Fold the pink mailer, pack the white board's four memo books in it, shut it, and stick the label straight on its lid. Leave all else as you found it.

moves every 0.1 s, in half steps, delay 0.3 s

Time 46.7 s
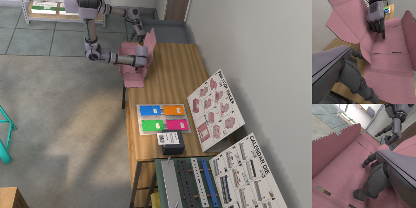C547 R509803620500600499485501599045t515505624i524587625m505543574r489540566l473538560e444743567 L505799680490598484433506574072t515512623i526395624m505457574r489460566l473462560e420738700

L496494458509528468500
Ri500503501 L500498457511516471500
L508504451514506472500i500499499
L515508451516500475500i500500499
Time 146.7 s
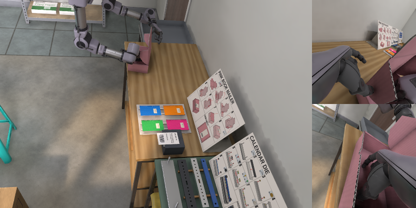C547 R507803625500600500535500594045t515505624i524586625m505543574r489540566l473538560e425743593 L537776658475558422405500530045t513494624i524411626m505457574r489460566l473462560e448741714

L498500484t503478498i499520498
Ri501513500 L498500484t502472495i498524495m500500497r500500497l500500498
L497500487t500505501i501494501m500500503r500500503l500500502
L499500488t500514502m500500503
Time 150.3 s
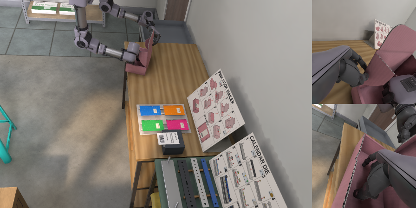C547 R508803626501600499536501593037t516509624i523578625m505543574r489540566l473538559e425743594 L533776650475557422405500530000t515456621i521451621m505456565r488458557l472460552e444743708

Ri500503502 L499502506t502513503i502484504m500500506r500501505
Rt499501500i500508502 L500502503t501508503i501491503m500500506r500501505l500501504
Rt499500500i501512502 L500500503t501507501i501494501m500500504r500501504l500501504
Rt499498500i501515503 L499500506i500498500m500500503r500501503
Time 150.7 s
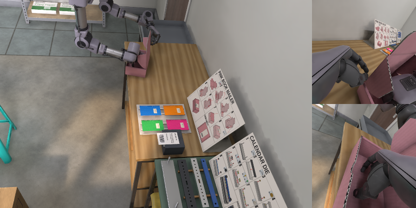C547 R508804626499600498536502593033t516508624i522569624m505543574r489540566l473538559e425743594 L534776651475557422405500530000t514464623i522440624m505456569r489459561l473461555e445743708

Ri502518503 L497500510t500507500i500495500
Rt500498500i502520502 L497498515t500503500i500498500m500500501r500500501
Ri502523501 L496496521t500505500i501496500
Ri502526500 L496494528t500502500i500498500
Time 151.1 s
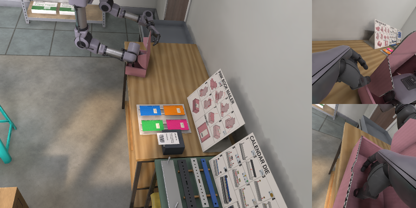C547 R508803625499600498536502593036t515507624i523571625m505543574r489540566l473538559e425743594 L534776652475557422405500530011t515471624i522434625m505456574r489460565l473462559e445742709

Ri503528500 L496492534t500505500i501495500
Ri503530499 L494492535t500507500i501493500
Ri503532498 L495496524t500510500i501490500
Ri503533497 Lt500509500
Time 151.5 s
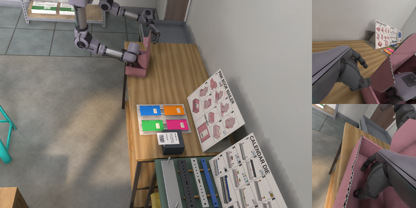C547 R508803624499600498535502593038t515506624i523574625m505543574r489540566l473538559e425743593 L533775657475557422405500530017t515476624i523430625m505456574r489460566l473462559e444742714

Ri502522496 L500500503i500497500
hold
Ri500496501
Ri499485503
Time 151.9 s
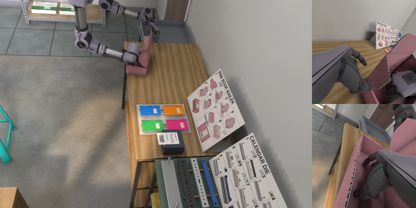C547 R508803625500600499535501593050t515506624i525597625m505543574r489540566l473538559e425743593 L533774659475557422405500530032t515485624i523421625m505456574r489460566l473462559e443741716

Rt501504500i498481503 L496502498
Ri498478503
Rt502506501i498476503 L496504498
Rt501507501i497474503 L497502500
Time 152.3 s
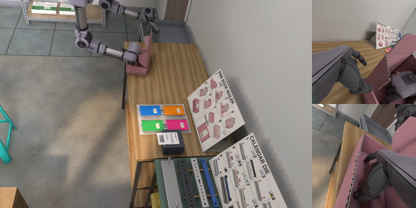C547 R508804626499600497536503593058t514502624i526605623m505543574r489540566l473538559e425743594 L533774660475557422405500530033t515487624i523421625m505456574r489460566l473462559e443741716

Ri497473502
Ri497473501
R488510491t501506500i497473500
R487496490496502501500i498475499
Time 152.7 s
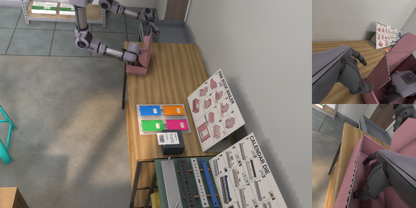C547 R509803626500600499536501593051t515505625i525596625m505543574r489540566l473538559e425743594 L532774660475557422405500530033t515487624i523421625m505456574r489460566l473462559e443741716

R485490487498504501500t500499500i498481499
R489490483500504500500t500497500i500498500
R493496478502504499500t499496500i501513501
R491500472502504499500t500498500i502516501
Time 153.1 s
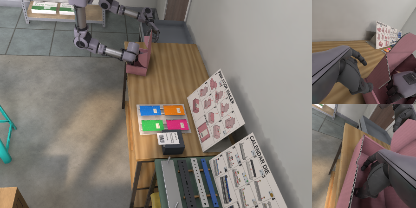C547 R506802625499600499537501593032t515509625i523570624m505543574r489540566l473538559e423743593 L532774660475557422405500530033t515487624i523421625m505456574r489460566l473462559e443741716

R490504477i501512501
R497508490500502500500i501506500
R500516497
R502524499
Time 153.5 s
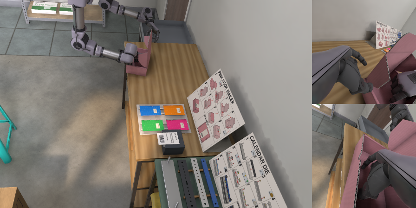C547 R505802620500600500540500592043t515506625i524585626m505543574r489540566l473538559e420743588 L532774660475557422405500530033t515487624i523421625m505456574r489460566l473462559e443741716

R500522497
R498524497
Rt498501500
hold
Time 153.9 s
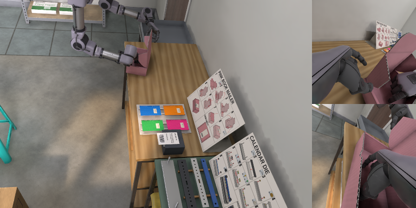C547 R505803620500600500540500592045t516505624i524586625m505543574r489540566l473538559e421743588 L532774660475557422405500530033t515487624i523421625m505456574r489460566l473462559e443741716

Rt498502500i500502501
L504502492500502500500t500503500i500496500
L510508480500504500500
Rt497502500 L512510473500504500500
R498524497 L508508471500504500500t500503500i500498500
Rt497502500i500502500 L502504476i500498500
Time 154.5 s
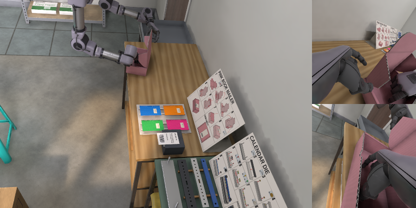C547 R505803620500600501540499592045t516505624i524586626m505543574r489540566l473538559e421743588 L533775658475557422405500531036t515488624i524419626m505456574r489460566l473462559e445742714

Ri500503500 L496500478
Rt496503500 L491500479
L490500480
L491500479t501499500i500501500
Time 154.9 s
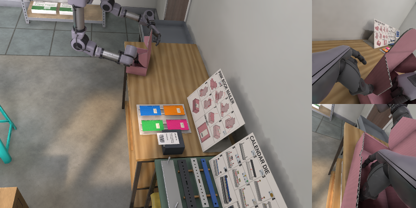C547 R505803620499600501540499592045t516505624i524586626m505543574r489540566l473538559e421743588 L534776653473557423406500533041t515492624i524416625m505456574r489460566l473462559e447742709

L496500478
Rt496503501 L499500478t501496500i500504500
Ri500503500 L501498479t501495500i500505500
Rt495504501 L503500480t501492500i500507500m500500498r500500498l500500498
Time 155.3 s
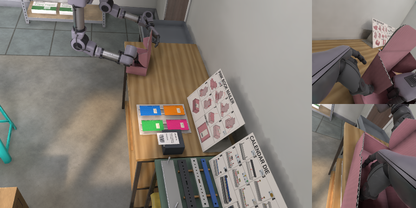C547 R505803619499600501540499592045t516505624i524586626m505543574r489540566l473538559e421743588 L532776648473557423406500533040t515491624i524416625m505456574r489460566l473462559e445743706

Rt495504500 L503500485m500500497r500500497
Ri500504500 L503500490t500493500i499506500m500500497l500500498
L504500492t500493500i500505500
L506500491t500492499i499506499m500500499r500499499l500500499
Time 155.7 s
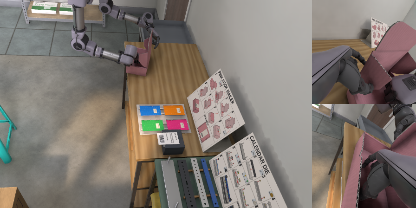C547 R505803620499600500540500591045t516505625i524586626m505543574r489540566l473538559e421743588 L532776643473557423406500533032t515487624i523422626m505456573r489460565l473462558e446743703

L504500492t500492499i499505499
L504500495t500492499i499505499
Lt500500501i500497501m500500503r500501504l500500503
Rt494504499
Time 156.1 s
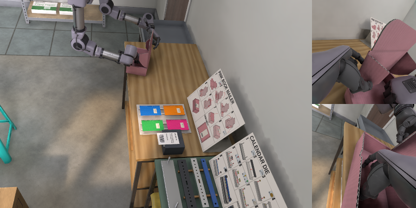C547 R505803619499600500541500591045t516506625i524587625m505543574r489540566l473538559e421743588 L533776642473557423406500533024t515482624i523428625m505456571r489460563l473462557e446743702

Li500498501m500500504
Lt500494499i499505499m500500501r500500499
Lt501488498i499512498m500500498r500500497l500500498
Rt496504500 Lt502478495i499519494m500500497r500500497
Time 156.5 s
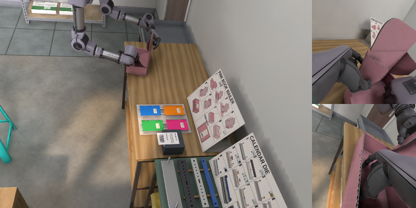C547 R505803619499600501541500591045t515506624i524587625m505543574r489540566l473538559e421743588 L534776641473557423406500533024t515481625i523428626m505456573r489460566l473462559e447743701

Rt496505500 Lt502472492i498523491m500500497r500500497l500500497
Lt501482494i499511495m500500497r500500497
Rt497505501 Lt499509502i501490504m500500503r500500503l500500502
Ri500502501 Lt500504502i500495503m500501502r500500503l500500502
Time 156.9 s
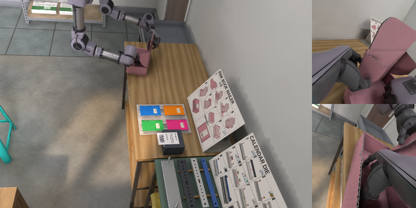C547 R505803619499600501541499591044t514506624i524588625m505543574r489540566l473538559e421743588 L533776641473557423406500533004t516469623i521444622m505456572r489460563l473462558e447743701

L500500503t501495499i500503500m500500498r500499500l500500499
L496500501t502481494i499516493m500500497r500500497
Rt498506500 L494500502t502483494i499513494m500500497r500500497l500500498
L494500505t502480492i498517491m500500497r500500497l500500498
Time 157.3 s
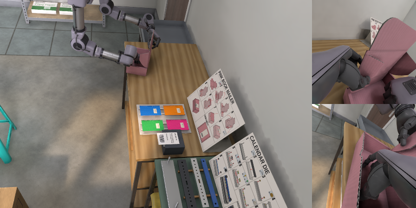C547 R505803619499600501541500591044t514506624i524587626m505543574r489540566l473538559e421743588 L534776641473557423406500533007t515471623i522440624m505456573r489460564l473462558e447743701

L494500505t503480491m500500497r500500497l500500498
L495500506t503477490i498520490m500500497r500499497l500500498
L496500505t503476490m500500497r500499497l500499498
Rt499504500 Li498521489m500500497l500499498
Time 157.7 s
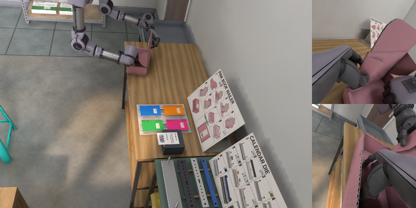C547 R505803619500600501540499591044t514507624i524588626m505543574r489540566l473538559e421743588 L532776641473557423406500533000t515464622i521446622m505456569r489460561l473462555e445743701

Ri500501500 Lt503475490i498523489m500500497r500499498l500499498
hold
Ri500501499
L498500504t504477490i499520489m500499499r500499500l500499499
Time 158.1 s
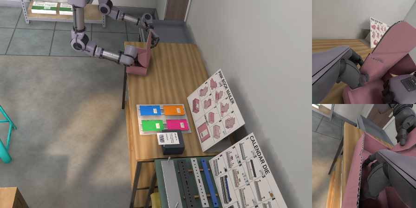C547 R505803619500600501540499592044t514507624i524588626m505543574r489540566l473538559e421743588 L532776641473557422406500533000t515463622i521447622m505456565r488459557l473461552e444743702

Lt503479492i498517491
Rt499504500 Lt503484494i499513493
Ri500500501 Lt502488496i499510496
Rt500505500 Lt501492497i499506497
